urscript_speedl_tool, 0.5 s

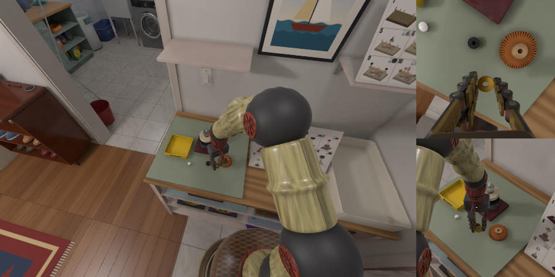R 50 829 455, 1 100 0, 93 -1 36, 28. Camera 1770, 0 80 60, 100 0 0

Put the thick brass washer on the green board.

speedl(in_tool([-0.020, -0.003, 0.145, 0.00, 0.00, 0.00]), a=5)
rq_move(218)
